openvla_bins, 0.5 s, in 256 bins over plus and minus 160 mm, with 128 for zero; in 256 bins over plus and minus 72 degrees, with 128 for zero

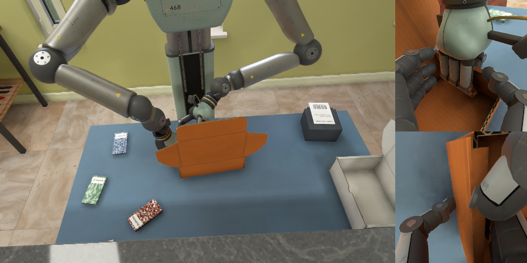R -70 97 1015, 29 58 76, 95 -29 -15, 4, tips 0 -14 144, 23 7 146, 0 7 147, -23 7 147. L -51 21 967, -58 80 -17, -65 -32 69, 64, tips 0 39 144, 23 -43 146, 0 -43 146, -23 -43 147. Base. Camera 858, -6 -64 -77

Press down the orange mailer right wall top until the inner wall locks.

128 129 128 128 128 128 0 128 128 128 128 128 128 128 128 128 128 128 128 129 111 108 128 128 128 162 128 132 128 128 128 128 128 128 128 128 128 128 128 128 128
